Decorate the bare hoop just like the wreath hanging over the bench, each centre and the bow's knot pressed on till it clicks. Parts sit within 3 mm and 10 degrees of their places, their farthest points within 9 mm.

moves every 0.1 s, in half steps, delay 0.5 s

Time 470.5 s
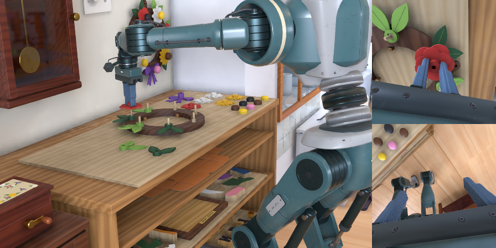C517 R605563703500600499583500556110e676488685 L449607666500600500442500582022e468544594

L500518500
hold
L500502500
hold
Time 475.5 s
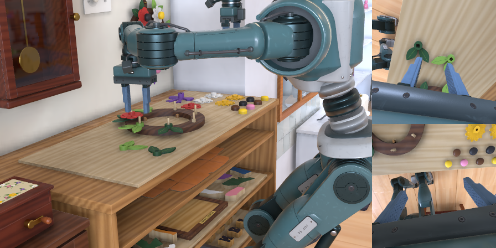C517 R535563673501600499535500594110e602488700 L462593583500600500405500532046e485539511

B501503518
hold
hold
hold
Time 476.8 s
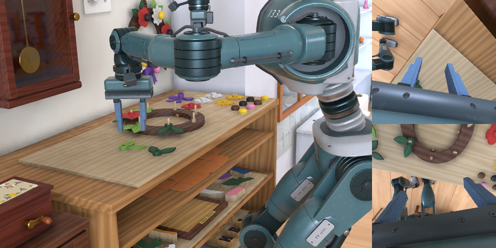C517 R510563650501600500509500600110e568488694 L463593545500600500400500507046e503539481

R490498550490528508500
R492504554488530509500e536556537
R490510556486532507500e534568541
R490520556482534505500e530576539
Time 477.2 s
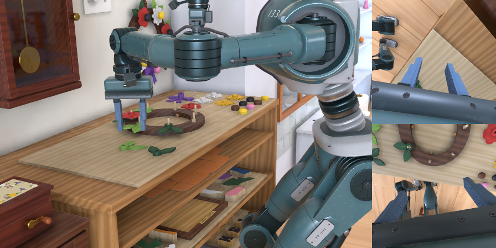C517 R509562655498600497517503599110e571491697 L463593545500600500400500507046e503539481

R490528550480534505500e525580533
R490538542480532503500e517592531
R485546533480530499500e505598528
R481556519478528497500e491600520
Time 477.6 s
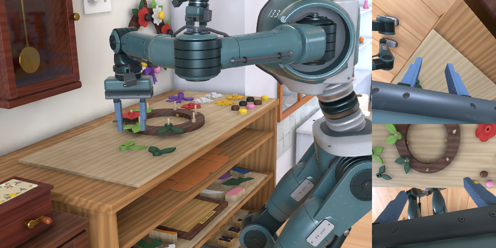C517 R507562665491599491536512592110e579500704 L463593545500600500400500507046e503540481

R474562503478524495500e479604517
R469566485480518493500e462606508
R462566466482512491500e448600500
R456566448484508489500e434594491
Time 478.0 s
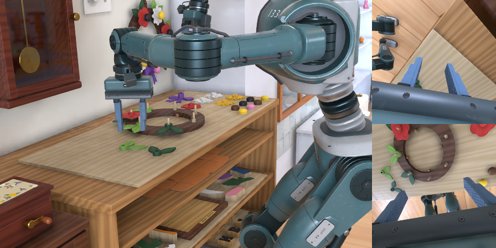C517 R505567676484597480557526578110e585518712 L463593545500600500400500507046e503540481

R449558430486504489500e419584481
R446550414485504485500e409572472
R444534398483506483500e402558464
R445522386483508481500e398544456
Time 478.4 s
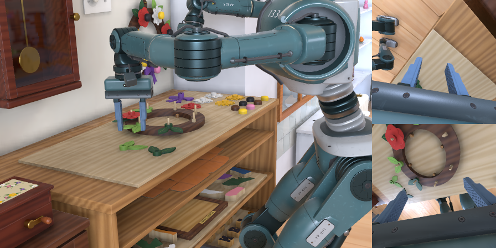C517 R499580677483593468571534562110e580540715 L463593545500600500400500507046e503539481

R449514380485506479500e398530450
R455506380491504478500e400516444
R463502381497502480500e403504440
R471498385501502482500e409494438
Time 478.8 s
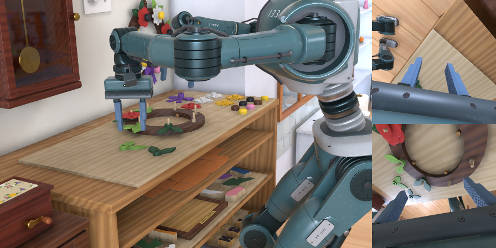C517 R489593663490590457577534555110e564558711 L463593545500600500400500507046e503539481

R475494393505500486500e417486435
R482492403509500488500e423474435
R486492413514500489500e433470437
R491494422516500493500e443470440
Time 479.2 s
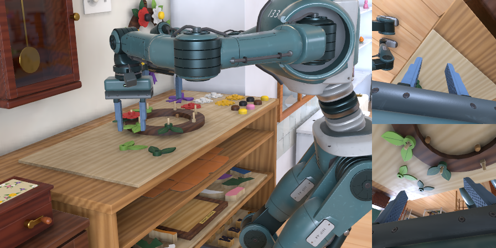C517 R478597638503586449584526548110e541565701 L463593545500600500400500507046e503539481

R493494432516500495500e454470446
R496494444514502497500e462470452
R496494454512502497500e470470459
R498494464512502499500
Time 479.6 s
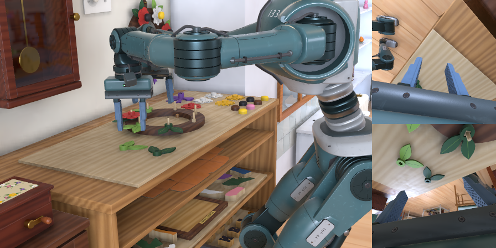C517 R473596615513587453586514549110e523562687 L463593545500600500400500507046e503539481

R499496472510502502500
R499498480506500502500
R500498490504500500500
hold
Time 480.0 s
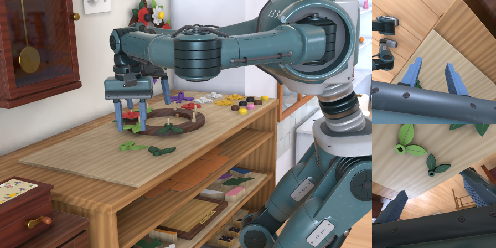C517 R471595600517591463587504550110e512556675 L463593544500600500400500507046e503539481

hold
hold
R502512496500500500460
R506528490500500500460
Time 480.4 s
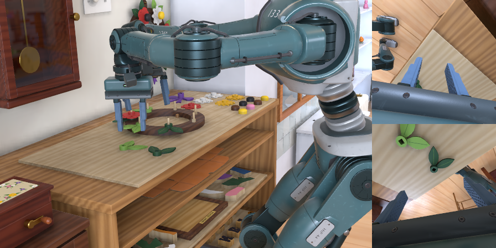C517 R471594593517594469587501549110e508552668 L463593545500600500400500507046e503539481

R509552484500500500460
R513570479500500500460
R515578475500500500460
R515576475500500500460
